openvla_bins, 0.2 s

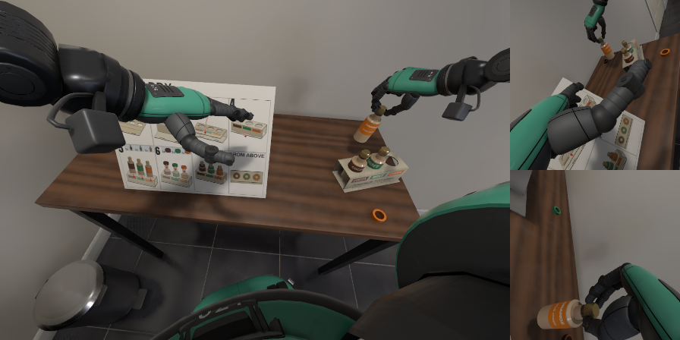R 350 -168 505, 9 27 96, -74 -62 25, 15, tips 15 30 124, 23 59 125, 6 61 125, -10 43 56, -22 42 51. L -90 -40 337, 7 53 85, -77 57 -29, 82, tips 116 -44 45, 27 -143 97, 3 -139 116, -7 -127 114, -17 -39 55. Base. Camera 488, 3 -60 -80

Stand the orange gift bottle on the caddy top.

154 147 107 128 134 136 1 128 128 128 128 128 128 128 128 128 128 128 128 128 128 128 128 128 128 128 128 128 216 128 128 128 128 128 128 128 128 128 128 128 128 128 128 128 128 128 128
